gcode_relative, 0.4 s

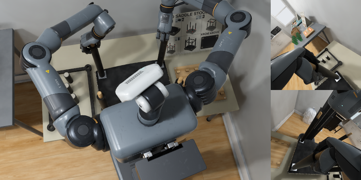R 486 -291 463, 8 -6 -99, -84 54 -10, 30, tips 16 24 123, 26 71 125, 6 69 125, -14 64 121. L 554 72 463, -2 -11 -99, -27 -96 11, 30, tips 17 -23 124, 26 -69 125, 6 -71 125, -14 -64 121. Base. Camera -111 105 1550, 32 -12 -94, -37 -93 0

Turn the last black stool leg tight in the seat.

T1 G91 G1 X-0.9 Y1.2 Z-1.1 A-0.4 B-0.2 C-47.3 S15.1
T1 M100 (thumb) 1.7 0.2 0.0
T2 G91 G1 X-1.0 Y-1.3 Z0.8 A0.7 B-0.1 C-47.6 S15.4
